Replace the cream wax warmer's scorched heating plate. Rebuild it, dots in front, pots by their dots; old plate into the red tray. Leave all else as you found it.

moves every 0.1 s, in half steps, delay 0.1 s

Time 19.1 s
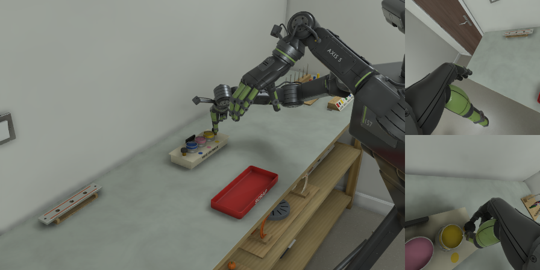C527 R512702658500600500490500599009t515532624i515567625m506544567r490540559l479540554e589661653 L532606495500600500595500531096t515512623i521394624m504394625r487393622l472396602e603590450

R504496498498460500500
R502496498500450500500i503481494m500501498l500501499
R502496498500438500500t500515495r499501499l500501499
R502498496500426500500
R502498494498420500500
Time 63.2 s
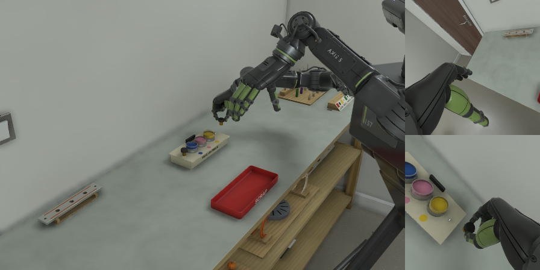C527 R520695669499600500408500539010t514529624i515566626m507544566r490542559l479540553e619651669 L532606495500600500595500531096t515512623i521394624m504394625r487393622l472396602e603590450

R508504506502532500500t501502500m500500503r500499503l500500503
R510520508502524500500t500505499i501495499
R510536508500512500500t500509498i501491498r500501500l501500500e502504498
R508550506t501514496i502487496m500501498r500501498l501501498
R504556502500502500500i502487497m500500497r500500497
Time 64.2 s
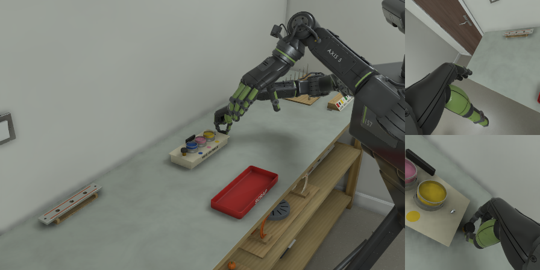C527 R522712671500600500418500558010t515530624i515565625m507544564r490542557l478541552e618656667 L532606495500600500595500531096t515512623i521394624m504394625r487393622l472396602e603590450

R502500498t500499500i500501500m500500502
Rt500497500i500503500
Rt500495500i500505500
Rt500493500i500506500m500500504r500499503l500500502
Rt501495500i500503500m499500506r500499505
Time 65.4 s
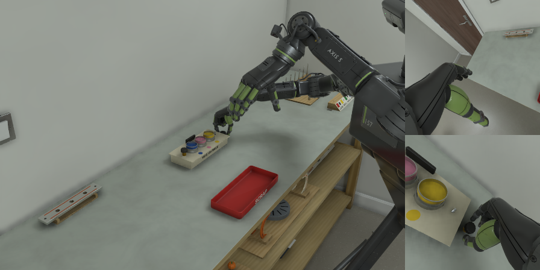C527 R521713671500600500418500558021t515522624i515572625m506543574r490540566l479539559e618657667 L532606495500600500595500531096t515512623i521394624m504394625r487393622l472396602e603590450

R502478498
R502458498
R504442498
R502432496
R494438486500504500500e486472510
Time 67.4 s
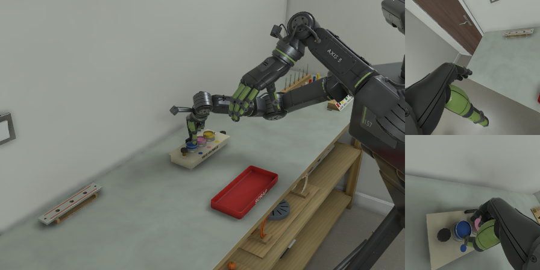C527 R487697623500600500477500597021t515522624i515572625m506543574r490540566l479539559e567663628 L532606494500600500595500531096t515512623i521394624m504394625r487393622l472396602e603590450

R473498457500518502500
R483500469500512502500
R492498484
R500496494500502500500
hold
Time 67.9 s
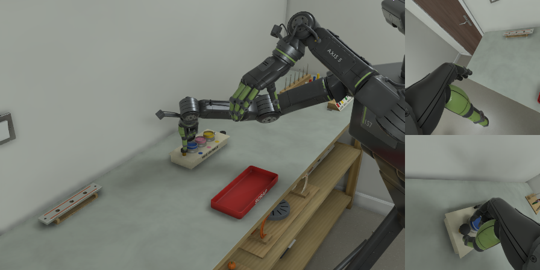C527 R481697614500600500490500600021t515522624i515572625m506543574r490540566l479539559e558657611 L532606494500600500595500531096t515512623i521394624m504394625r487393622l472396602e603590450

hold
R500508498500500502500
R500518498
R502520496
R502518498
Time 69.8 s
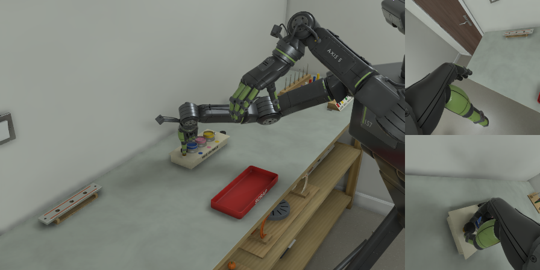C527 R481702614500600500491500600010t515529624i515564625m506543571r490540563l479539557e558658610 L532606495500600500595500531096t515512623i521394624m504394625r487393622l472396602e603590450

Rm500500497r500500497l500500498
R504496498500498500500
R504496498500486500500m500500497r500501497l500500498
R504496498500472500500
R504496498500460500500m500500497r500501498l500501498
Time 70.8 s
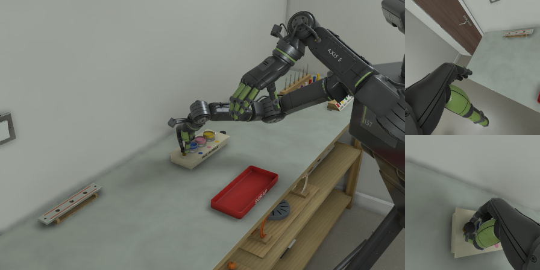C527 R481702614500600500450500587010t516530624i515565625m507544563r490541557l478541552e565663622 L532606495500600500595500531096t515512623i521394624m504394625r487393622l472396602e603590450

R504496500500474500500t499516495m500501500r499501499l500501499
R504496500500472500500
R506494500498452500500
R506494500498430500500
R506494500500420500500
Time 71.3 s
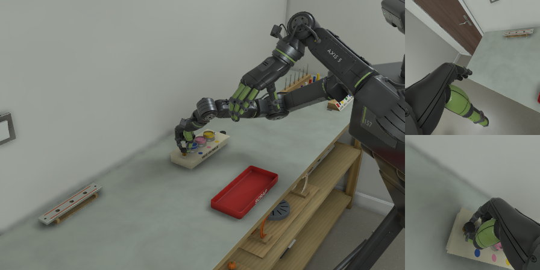C527 R481702614500600500422500563010t516530624i516565625m507545563r489542556l478542551e570664630 L531606494500600500595500531096t515512623i521394624m504394625r487393622l472396602e603590450

R506494500500418500500
R506494500500416500500e523474551
R508494500500416500500
R508494502498418498500t499514496r500501500
R506494502498424498500
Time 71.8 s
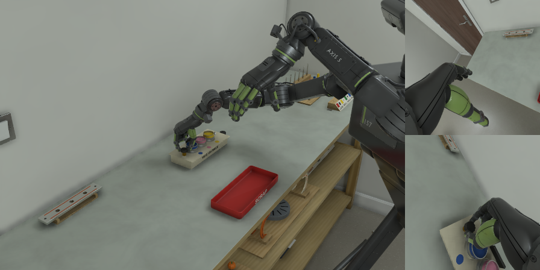C527 R482702615500600500400500490009t516531623i515566626m507545563r489542556l478542551e577659645 L531606495500600500595500531096t515512623i521394624m504394625r487393622l472396602e603590450

R506494502500452500500
hold
hold
hold
R504494498t499506498i501490497
R502494498500510500500t500499500i500499500
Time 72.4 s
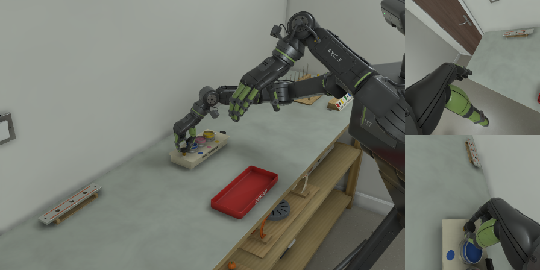C527 R482702615500600500408500462010t515531624i515566626m507545563r490543556l478542551e577657646 L531606494500600500595500531096t515512623i521394624m504394625r487393622l472396602e603590450

R502494496500544500500t500498500i500502500e501530478
R502496498500578500500t500497500i500503500e501550462
R502498500500598500500
R500498500500604500500i500501500
R500498500500606502500
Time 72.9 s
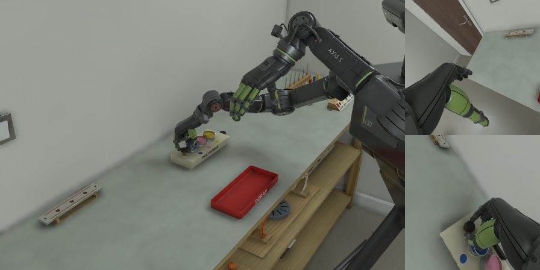C527 R482702615500600499402500521015t515527624i515570626m507545563r490543556l478542551e577664640 L532606495500600500595500531096t515512623i521394624m504394625r487393622l472396602e603590450

R500498498502606500500t500499500m500499503r500498502l501499502
R502498498502606500500t500498501i500499500m500499506r500498504l500499503
R502498498502604500500t500502501i500495500m500499511r500497510l501498509
R502498498502596500500t501502500i501495499r500499508l501498507
R502496496500588500500t501509498i501491498m500500503r500500503l501499504
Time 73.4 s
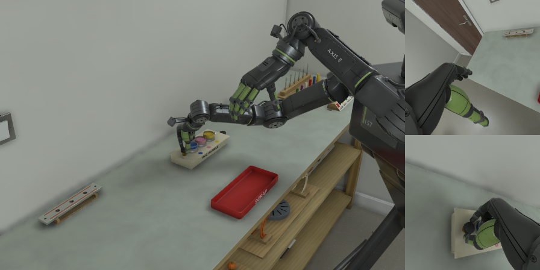C527 R481702615499600499463500593014t514527625i515568626m507544571r490540563l478540556e566666618 L532606494500600500595500531096t515512623i521394624m504394625r487393622l472396602e603590450

R504496498500562500500t502513497i502488497m500500497r500500497l501500498
R504496498502498500500t502513497i501489497r500500497
R504496500502444500500i501488497m500500497r500500497e530534555
R504496500500416500500m500500497r500500497l501501498
R504496500500402498500m500500497l500500498
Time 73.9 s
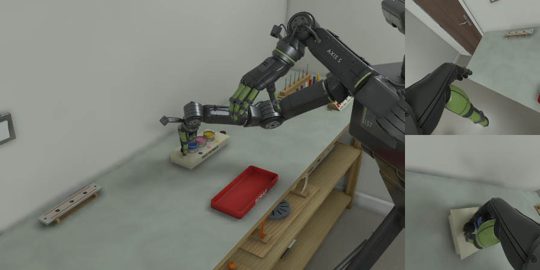C527 R481702614499600500469500595010t516529624i515565625m507544570r490540562l479539556e562663612 L532606494500600500595500531096t515512623i521394624m504394625r487393622l472396602e603590450

R504498500500394498500t500511497i502489497m500500497r500501497l500500498
R502498498500392500500t498509497i501490497m500500497r500501497l500500498
R502498498500392500500t498508498i501492498m500500497l500501498e542484583
R504498498500392500500t498506498i501493498
R504498500500396498500t500503499i501496499m500500499
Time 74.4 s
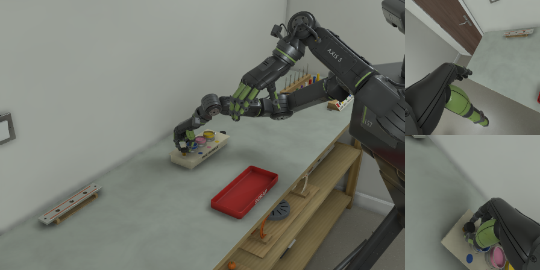C527 R481702615500600500404500527010t516529624i515566625m507544565r490541558l478540553e575666635 L532606495500600500595500531096t515512623i521394624m504394625r487393622l472396602e603590450

R502498498498400498500t501500500i500499500m500500502r500500501l500499501e503460536
R502496498498438502500t501497500i500501500
R502496498498514502500t501497500i501502500e502518488
R504498500498574500500e501548460
R504498500500600500500i500501500
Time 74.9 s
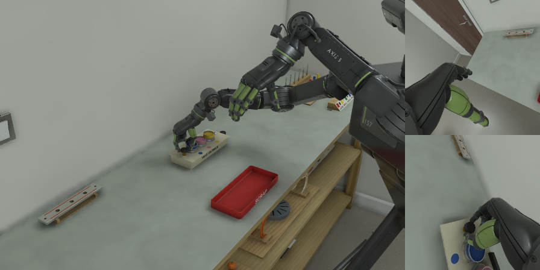C527 R481702614501600500401501488014t516527624i515568625m507544566r490541559l478539553e577662643 L532606495500600500595500531096t515512623i521394624m504394625r487393622l472396602e603590450

R502496500500608502500
R500494498500608502500
R500496500502608502500
R500496498502608500500t500499501m500500502r500500502l501500502
R502496498502604500500t499499501i500499500m499500508r500499507l501500506
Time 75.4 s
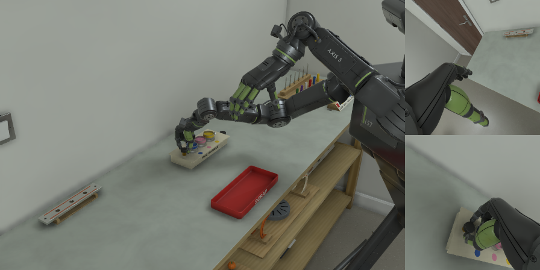C527 R481702615500600499436501576015t516526624i515569625m507544566r490541559l478539553e571669625 L532606495500600500595500531096t515512623i521394624m504394625r487393622l472396602e603590450

R504494498502596500500t499504499i500494499m499500507
R502494498502586500500t499501500i500498500m499500505
R502496496502540500500t500506499i501495499m500500501l500500501
R504496498502472500500t501510498i501492498m500500497r500501498l500500498
R506496502500428500500t501513497i502488497r500500497e542546569
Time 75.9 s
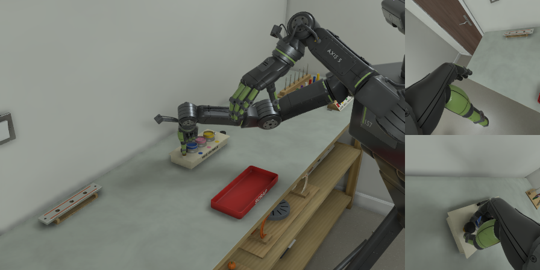C527 R481702614500600500492500600011t515529624i515567625m506543573r490540565l479539559e558660605 L531606494500600500595500531096t515512623i521394624m504394625r487393622l472396602e603590450

R506496502500408500500t500511497m500500497l501500497
R504496500500400500500t499512497i501489497m500500497r500500497
R502496500500394498500m500500497r500500497l501501498
R502496498500392498500m500500497l501501498
R504496500500394500500m500500497r500500497l500500498e536484579
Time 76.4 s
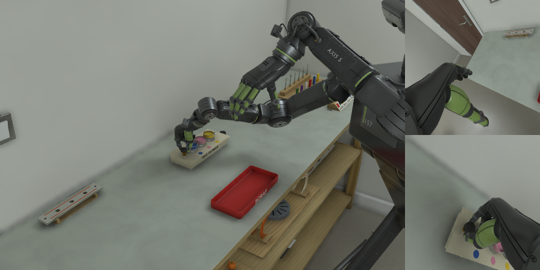C527 R481702614501600500417500555010t516530624i515565625m506544568r490540561l479540555e572669626 L532606495500600500595500531096t515512623i521394624m504394625r487393622l472396602e603590450

R504496500498394500500t499509498i501491498l500500499
R504498500498398500500t500503499i501497499m500500501r500501500
R502496500498406500500t500498500i500501500r500500502l500500501e497464530
R502496498498470502500t500496500i500502500e496492504
R502496500498548502500t500497500i500501500e503532472
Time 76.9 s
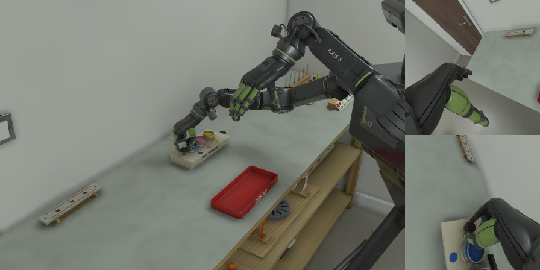C527 R481702615500600500404501471012t516529624i515568625m506544567r490540560l479540554e577662642 L532606495500600500595500531096t515512623i521394624m504394625r487393622l472396602e603590450

R502498498500592500500
R502496498500604502500
R502496498500606502500
R500496500500608500500
R500496500502608500500
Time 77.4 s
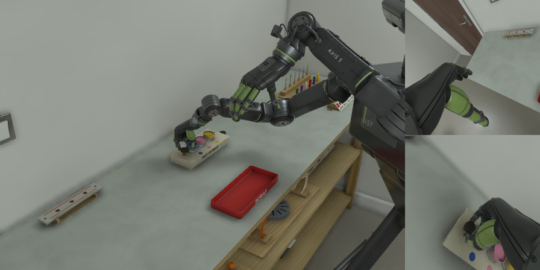C527 R482702614500600499416501554015t516527624i515569625m506544568r490540561l479540555e575670630 L532606494500600500595500531096t515512623i521394624m504394625r487393622l472396602e603590450

R502496498502608500500t499501500i500498500m500500507r500500505l500499505
R502496498502600500500t499502500i500497500m500500506
R502494498502590500500t499500500i500499500m500500505
R502494498502568500500t500502500i500498500
R504494498502506500500t501507499i501494499m500500499r500500499l501501499
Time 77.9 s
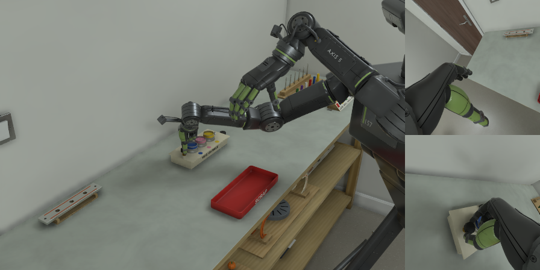C527 R481702614500600499491501600013t515527624i515567625m506543574r490540566l478539560e561663607 L532606494500600500595500531096t515512623i521394624m504394625r487393622l472396602e603590450

R506496500500448500500t501512497i502488497m500500497r500500497l501500497
R506498502500416500500t501512497i502487497
R504498502500402498500t500512497m500500497r500500497l501500497e549536587
R502496500500396498500t499512497i501488497m500500497r500500497l501500497
R502498498500394500500m500500497
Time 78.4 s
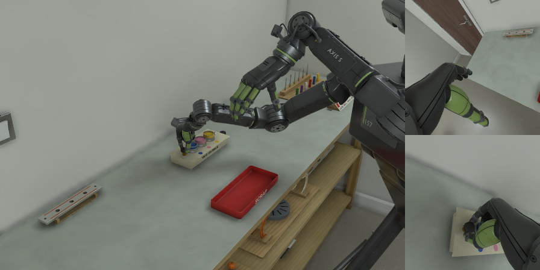C527 R481702614500600500437500578010t517529624i516565625m506543570r491540562l479539556e568670617 L532606495500600500595500531096t515512623i521394624m504394625r487393622l472396602e603590450

R502498498500392500500m500500497r499500497l500500498
R504498500500392500500t499510497i502490497m500500497r499500497l500500498
R504498500498396500500t499505499i501495499m500500499r500500499l500500499
R502498500498400500500t500499500i500499500m500500502r501500502l500500501
R502498498498432500500t500497500i500501500m500500502r501500502
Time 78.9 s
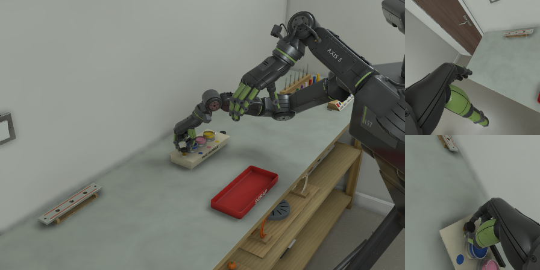C527 R481702615500600500400500490010t516530624i515567626m507543566r490540559l479539553e578668637 L532606495500600500595500531096t515512623i521394624m504394625r487393622l472396602e603590450

R502498498500510500500t500496500i500502500e500514484
R502498498500574500500e501534464
R502496498500600502500l501500500
R502494500500606502500
R502494500500608502500
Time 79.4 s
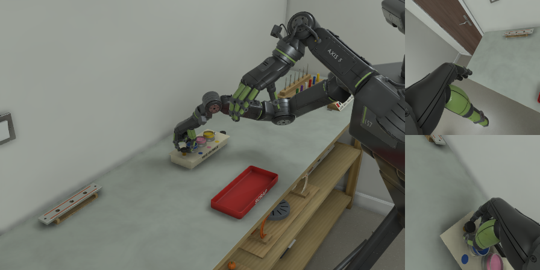C527 R482702614501600500403501526015t516526624i515569626m507543568r491540561l479539555e577670633 L532606494500600500595500531096t515512623i521394624m504394625r487393622l472396602e603590450

R502496500502608502500
R500496498502608502500m500500502r499500501l500500501
R500496498502606502500t498500500i500498499m500500506r499501505l499500505
R502494496502596500500t499505499i501493498m500500505r499501504l499500504
R502494498500586500500t499500500i500498500m499500504r499500504l500500503
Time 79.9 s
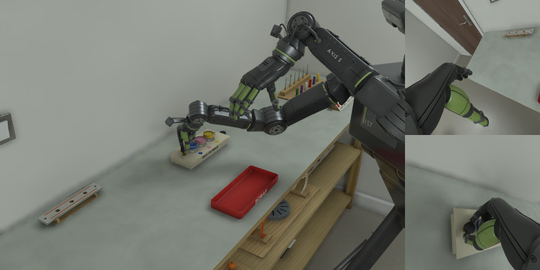C527 R481702615500600499469500595014t516526624i515568625m507543572r490540564l479539558e565669611 L532606494500600500595500531096t515512623i521394624m504394625r487393622l472396602e603590450

R504496498500562500500t500504500i500496500m499500501r500500501
R504496498502528500500t501508498i501493498m500500498r500500498l501500498
Rt501511497i501488497m500500497r500500497
Rm500500497r500500497l501500497
Rt501511497i501489497m500500497r500500497l501500497
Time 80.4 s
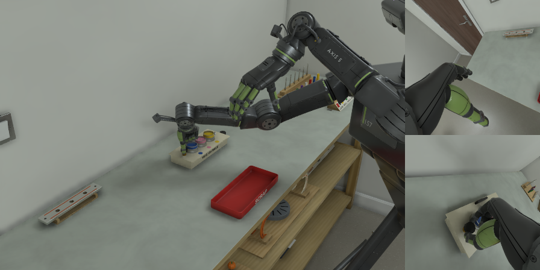C527 R481702614500600500504500600010t515529624i515565625m506543571r490540563l479539557e557658600 L532606495500600500595500531096t515512623i521394624m504394625r487393622l472396602e603590450

R504496498500478500500i502489497m500500497r500500497
R504496498500446500500t501512497m500500497r500500497l500500498
R504494500500422500500m500500497r500500497l500500498e546558565
R504496500500408500500
R504496500500400500500m500500497r500501498l500501498
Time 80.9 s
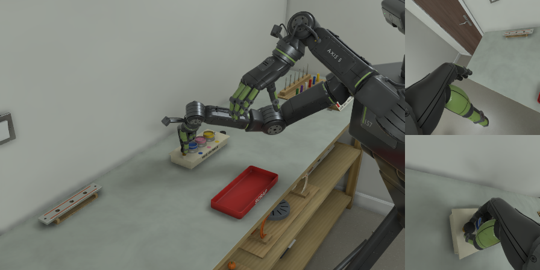C527 R481702614500600500461500592010t515529624i515565625m506543567r490540559l479539554e564667609 L532606495500600500595500531096t515512623i521394624m504394625r487393622l472396602e603590450

R504496498500396500500
R502496498500394500500e544502585
R502496498498394500500t500510498m500501498r499501499l500501499
R504496500498394498500t500508498i501491497m500501499r500501499
R504496500498398500500t500502499i500497499
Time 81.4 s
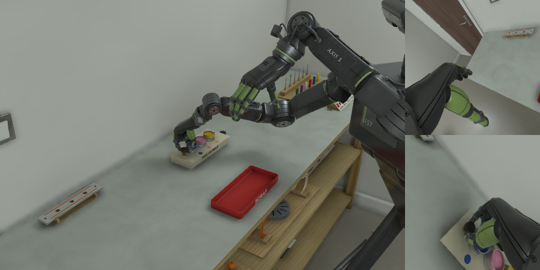C527 R481702615500600500402500519010t516530624i515566625m506544564r490541557l478541552e576671631 L532606495500600500595500531096t515512623i521394624m504394625r487393622l472396602e603590450

R502496500498408500500t500498500i500501500m500499501r500499501l500499501
R502496498498470500500t500497500i501501500r500499501e494502492
R502496498498548502500t500498500
R504498498498592502500e499536456
R502496500500606502500
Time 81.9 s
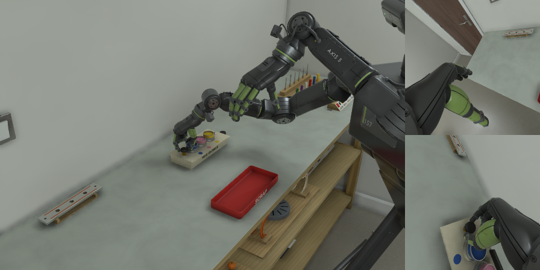C527 R482702614500600500400500497013t516527624i516568625m506543564r490540558l478540552e578670635 L532606494500600500595500531096t515512623i521394624m504394625r487393622l472396602e603590450

R502496500500608500500
R500496500500608500500
R500498500502608500500i499499500
R502496498502608500500t499500501m500500505r500500504l501499504
R502494498502600500500t500501500i500499500m500501510r500500508l501499507
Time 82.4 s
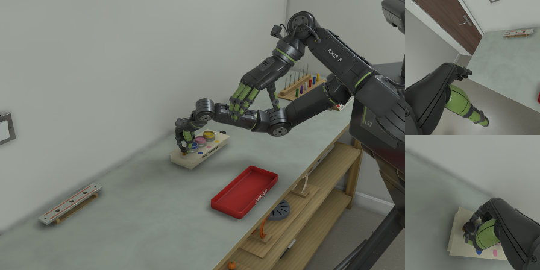C527 R481702615500600499444501583014t516527624i515568625m506543564r490540558l478540553e570673616 L532606495500600500595500531096t515512623i521394624m504394625r487393622l472396602e603590450

R502496498502590500500t500506499i501495499m500501507r500500506l501500505
R504496498500568500500t501511497i502489497m500501500r499501500l500501500
R504496498500506500500t501512497i501489497m500500497r500500497l501500497
R504496500502448500500m500500497r500500497l501500497
R504496500502416500500m500500497r500500497l501501498e548556567
